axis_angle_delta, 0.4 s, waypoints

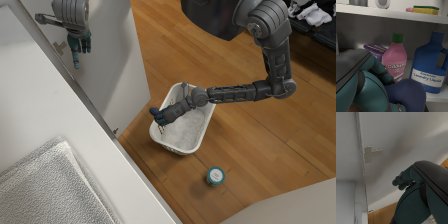R 585 -114 1013, 38 9 -92, -46 -85 -27, 96, tips 15 -12 123, 21 106 124, 4 106 125, -13 107 122. L 424 97 670, 35 -60 -72, -93 -28 -22, 24, tips 18 -22 125, 20 -61 126, 4 -62 126, -12 -65 122. Camera 663 511 1524, -29 -41 -87, -76 64 -5

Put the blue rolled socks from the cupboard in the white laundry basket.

right position: 0.0 0.0 -10.2
left position: 0.0 0.0 -10.2; gripper: 0.9; thumb: -0.2 -1.7 -0.4; index: 0.0 0.8 -0.2; middle: 0.0 0.4 -0.2; ring: 0.0 0.2 0.0
